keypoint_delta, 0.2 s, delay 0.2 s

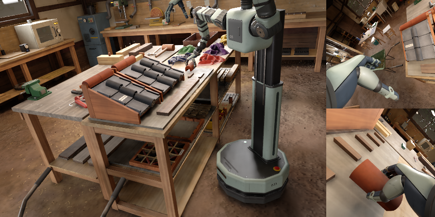R 146 668 2069, -7 99 -15, -90 0 44, 49, tips 14 7 105, 17 69 105, 3 69 105, -10 69 102. L 46 159 1263, 0 100 0, 95 0 31, 81, tips 13 10 103, 18 -89 104, 3 -89 105, -11 -90 102. Base. Camera 1516, -6 44 89, 99 14 0

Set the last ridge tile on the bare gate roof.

R446446488484503518509499500t502543487i500474494m501485497r500495499 L500500499
